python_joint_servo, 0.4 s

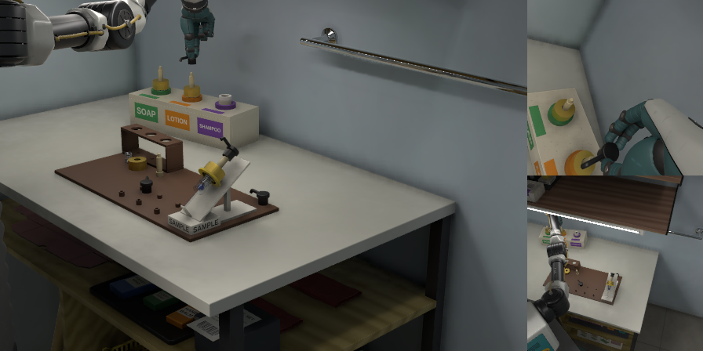R joints 79 33 33 20 -74 -17, 644 -571 1001, 0 0 -100, 98 -20 0, 17, tips 15 32 124, 24 64 125, 6 64 124, -10 42 56, -22 42 51. Torso joints 298. Base. Camera -1432 -339 1469, 92 -18 -35, -19 -98 0
arm.servo_j([1.370, 0.570, 0.568, 0.344, -1.286, -0.299])
arm.gripper.move(0.017)
arm.move_thumb(0.015, 0.032, 0.124)
arm.move_index(0.024, 0.064, 0.125)
arm.move_middle(0.006, 0.064, 0.124)
arm.move_ring(-0.010, 0.042, 0.056)
arm.move_little(-0.022, 0.042, 0.051)
torso.move(0.298)
base.move(0.000, 0.000, 0.000)

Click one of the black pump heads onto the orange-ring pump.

arm.servo_j([1.336, 0.579, 0.609, 0.376, -1.285, -0.298])
arm.gripper.move(0.002)
arm.move_thumb(0.016, 0.048, 0.119)
arm.move_index(0.022, 0.056, 0.122)
arm.move_middle(0.006, 0.057, 0.122)
arm.move_ring(-0.010, 0.043, 0.055)
arm.move_little(-0.021, 0.041, 0.052)
